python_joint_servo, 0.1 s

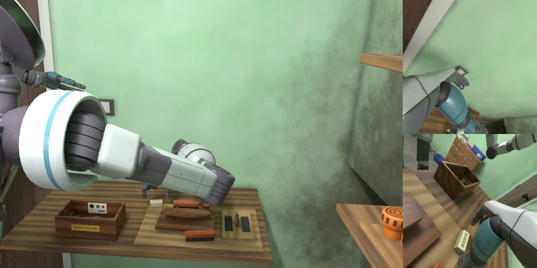R joints 70 40 -59 76 100 -75 -91, 730 -190 68, 15 8 -98, -36 93 2, 57, tips 22 5 153, 21 111 155, 9 55 93. L joints 59 39 -10 117 70 -72 97, 708 157 558, 15 -97 -20, -92 -21 34, 119, tips 21 13 152, 30 -130 154, 6 -130 154. Torso joints 518. Camera -679 -621 811, 94 15 -29, 17 -98 3
right.servo_j([1.216, 0.701, -1.038, 1.334, 1.743, -1.302, -1.590])
right.gripper.move(0.057)
right.move_thumb(0.022, 0.005, 0.153)
right.move_index(0.021, 0.111, 0.155)
right.move_middle(0.009, 0.055, 0.093)
left.servo_j([1.027, 0.689, -0.171, 2.044, 1.230, -1.259, 1.687])
left.gripper.move(0.119)
left.move_thumb(0.021, 0.013, 0.152)
left.move_index(0.030, -0.130, 0.154)
left.move_middle(0.006, -0.130, 0.154)
torso.move(0.518)

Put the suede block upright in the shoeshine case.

right.servo_j([1.201, 0.682, -1.038, 1.295, 1.741, -1.297, -1.620])
right.gripper.move(0.048)
right.move_thumb(0.022, 0.013, 0.153)
right.move_index(0.021, 0.104, 0.154)
left.servo_j([1.027, 0.688, -0.172, 2.043, 1.230, -1.258, 1.687])
